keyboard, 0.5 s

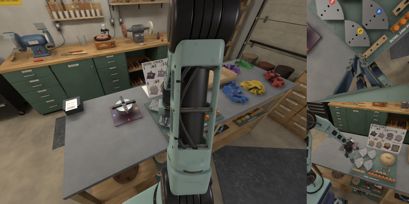R 76 606 462, 1 100 9, 100 0 -6, 6. Base. Camera 716, 0 68 73, 100 0 0

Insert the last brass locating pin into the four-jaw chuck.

> a109 r38 w85 q7 x6
